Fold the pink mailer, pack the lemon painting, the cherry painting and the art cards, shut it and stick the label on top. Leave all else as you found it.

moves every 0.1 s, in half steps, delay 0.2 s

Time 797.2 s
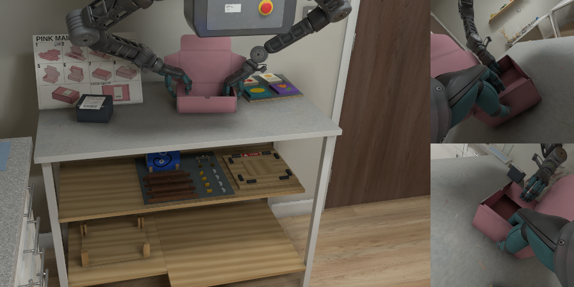C528 R529702725500600499402499480003t516539623i521558624m505557623r488555620e625600729 L475694718522598502403522491038t515479624i522427625m504425625r488428622e396608656

L502552506498500524500
L498546501498500514500t499495500r500502499
L497522500t500495500i500502500m500502500r500502499
L493504498t500493499i500503500
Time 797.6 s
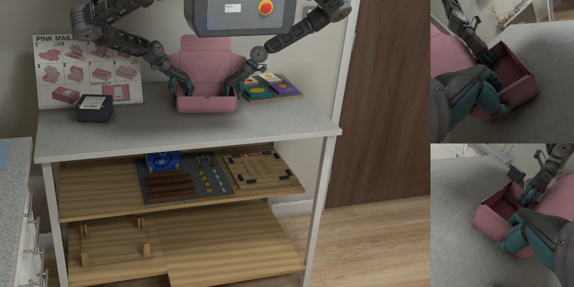C528 R529702725500600499402499480003t516539623i521558624m505557623r488555620e625600729 L475701720501600501400501490033t515476623i521429624m504427625r488430622e398609662

Lt501492499i500504500m500503500
L493500498t500492499i500506500m500503500
Lt501492498i500507499
L493498498t501490498i500508499m500504500r500502500
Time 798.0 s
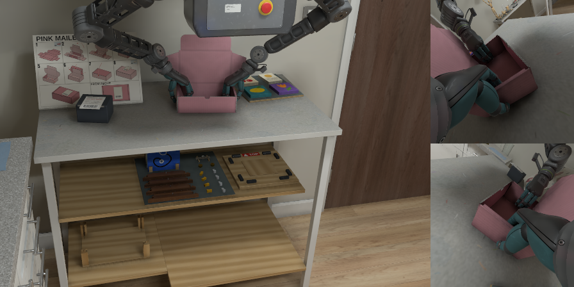C528 R529702725500600499402499480003t516539623i521558624m505557623r488555620e625600729 L474702720500600500401500490028t515472623i521431625m504429625r488431621e398609662

Lt501489497i500510498m500505499
L492498499t501489497m500506499r500503500
Lt501488496i500512497m500506498r500503499
Lt501487496r500504499
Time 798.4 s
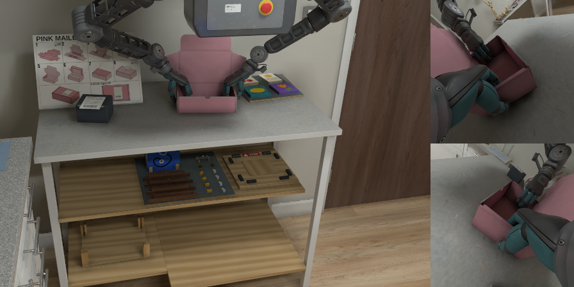C528 R529702725499600499402499480003t516539623i521558624m505557623r488555620e625600729 L473702719500600500400500490024t515470623i521432625m504431625r487431621e398609661

Lt501486496i499513497m501507498
Lt501485495
Lt501484495i499514496
L493506500t501483495m500507498
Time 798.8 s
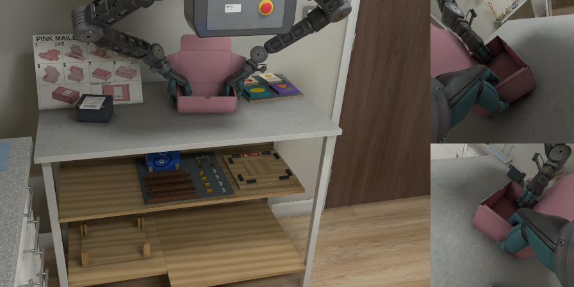C528 R529702725499600499402499480003t516539623i521558624m505557623r487556620e625600729 L473701719500600500400500490022t516469623i521432625m504431625r487432621e398609661

R504508499502500499500 L493510500t501482494i500515496r501504499
Lt501481493m500508497
hold
Lt501480493i499515496
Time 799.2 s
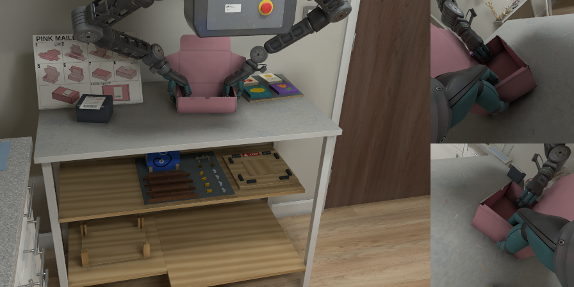C528 R529702725499600500402499480003t516539623i521558624m505557623r487556620e625600729 L473702719501600500400501490020t516468623i521434625m504433625r488433621e398609661

L497506500t501478492i499516495m500507498r500503500
Rr501495498
Lt502477491i499516495m500508498r500503500
Lt502477491r500503499
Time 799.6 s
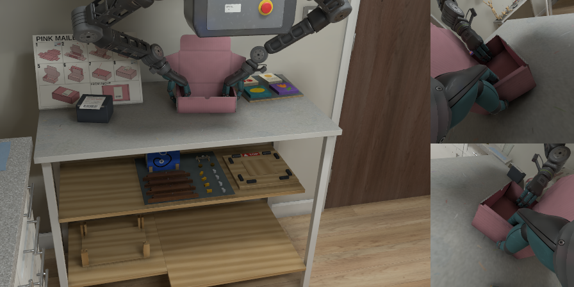C528 R529702725499600500402499480003t516539623i521558624m505557623r488556620e625600729 L472702719500600500401500490015t516466623i521436625m504435624r488435621e398609661

Lt501490496i500506498m500502499r500501500
Lt500502500i500497500m500497500r500498500
Lt500505501i500494501m500494501r500495501
Lt500507501i500492501m500493501r500493500
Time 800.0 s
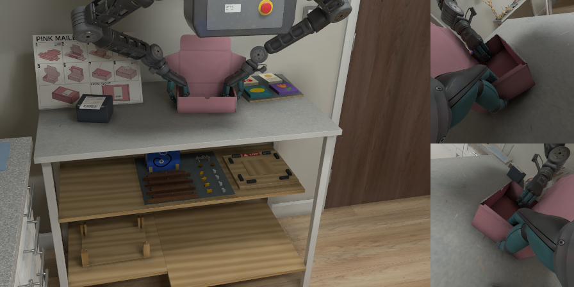C528 R529702725499600500402499480003t516539623i521558624m505557623r488555620e625600729 L472702719500600500401500490008t516463622i521440624m504439623r488438621e398609661

Lt500514501i500489501m500490501r500490500
Lt500515501i500491500m500492501r500491500
Lt500511501i500494500
Li500497500m500497501
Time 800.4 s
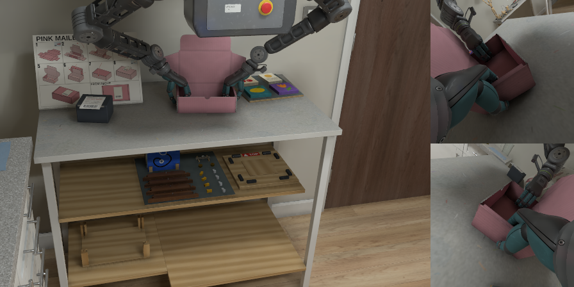C528 R529702725499600500402499480003t516539623i521558624m505557623r488555620e625600729 L472703719500600500401500490029t516474623i521430625m504429624r488428621e398609661

hold
hold
L507500500
L518498501t500499501m500501500
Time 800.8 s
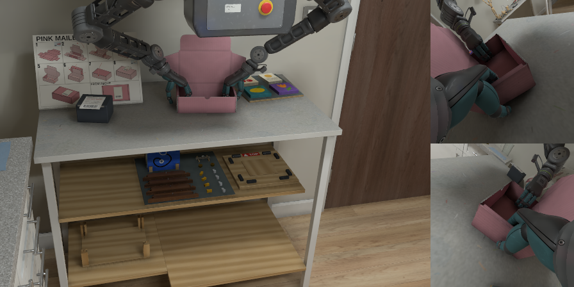C528 R529702725499600500402499480003t516539623i521558624m505557623r488555620e625600729 L472703719500600500401500490042t515482624i521425625m504425625r488425621e398609661

L518496501t500496501i500504501m500505500r499504501
Lt500495500
L499498498t500495500i500504500m500505500r500504500
L496498498t500495500i500506500m500505500r500506500
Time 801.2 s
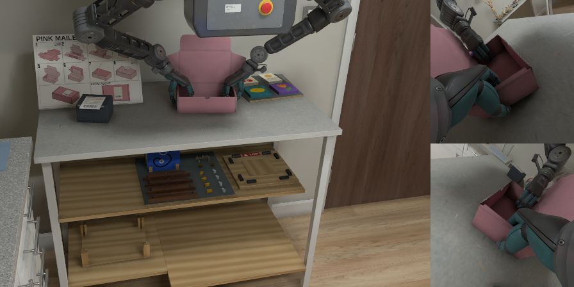C528 R529702725499600500402499480003t516539623i521558624m505557623r488555620e625600729 L475702720500600500401500490036t515479625i521428626m504429625r487427622e399610662

L494498499i500506500m500505500
L494498499t500495500i500506500m500505500r500505500
L494498499t499495500i500506500m500505500r500505500
L494498499t499495500i500506500m500505500r500505500
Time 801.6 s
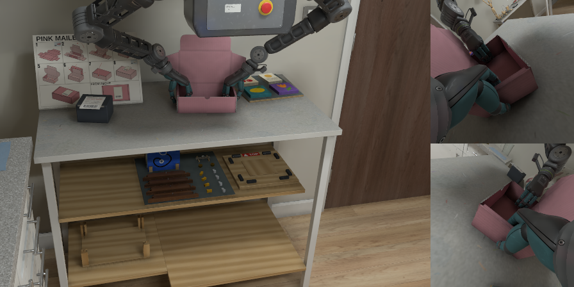C528 R529702725499600500402499480003t516539623i521558624m505557623r488555620e625600729 L474702720500600500401500490025t516474625i521435626m504434625r487433622e398609662

L494498499t500495500i500506500m500505500r500505500e495492504
L494498499t500494500i500507500m500505500r500505500
Lt500496500i500507500m500505500r500505500
L499500498t500500499i500507500m500505500r500505500
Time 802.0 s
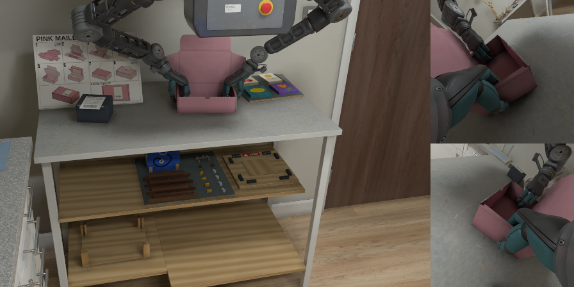C528 R529702725499600500402499480003t516539623i521558624m505557623r488555620e625600729 L473701720500600500401500490012t515468625i521442626m504441625r487439622e397608662

Rr501494497 Li500502499m500506500r500506500
Lt501488497i500507497m500502499r500508500
L497506500t502474492i499514494m501504497r501504499
L496510498t504464484i499520490m501508494r501506497
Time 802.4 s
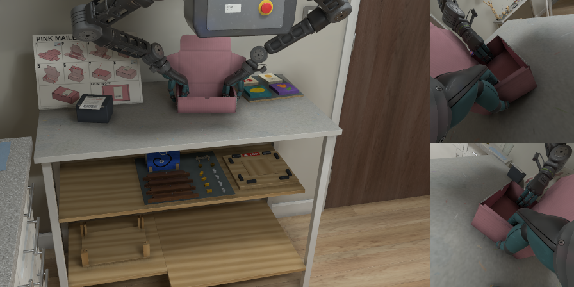C528 R529702725499600500402499480003t516539623i521558624m505557623r488555620e625600729 L473701720500600500400500490009t515468624i521445626m504444626r487445623e397608662

L499512498t504465483i498520490m501509495r501508497
Li499521490r501507497
Lr501507497
Lr501508496
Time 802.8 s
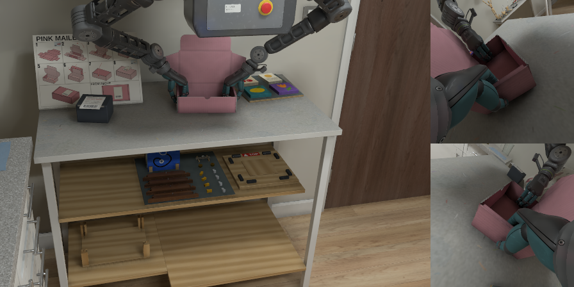C528 R529702725499600500402499480003t516539623i521558624m505557623r488555620e625600729 L472702720500600500400500490003t516464624i522446625m505445624r487445623e398608662

Lr501507497
Rt496517493i500488495m500495497r500496498 Lt503469486i497519492m500507497
Rt499505498i500496499m500498499r500499499 Lt502473489i497516493m499506498
Rt500499500i500501500m500501500r500501500 Lt502476491i498515494m499505498r501506497
Rt500497500i500504500m500503500r500504500 Lt502478491i499514494
Rt499494500i500506500m500506500r500505500 Lt502479492i501513495m501504498
Rt499486501i500512500m500512501r500513501 Lt502480493i498512495r501505498
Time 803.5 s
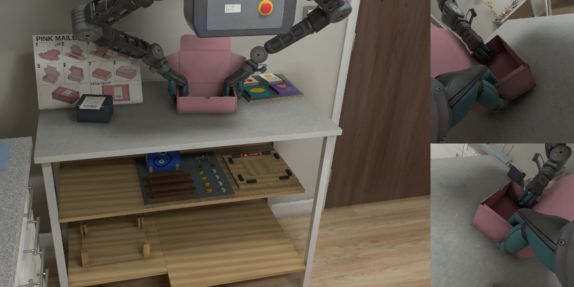C528 R529702725499600500402499480007t516537623i521560625m504559623r488557620e625600729 L472702720500600500400500490004t515465624i522446626m504445625r487445622e398608662

Rt499488501m500512502 Lt502481493i499511495m500503498
Ri500505501m500506502
Rr499503501 Lt501482494m500503499
Li499511496
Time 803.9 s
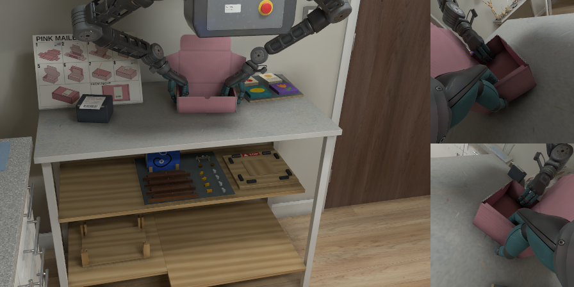C528 R530703725500600500402500480031t515524624i521571625m504571625r488569621e625600729 L472702720500600500400500490004t516465624i521446626m504445624r488445622e398608662

R500490500
R497454500
R494416499
R496398498
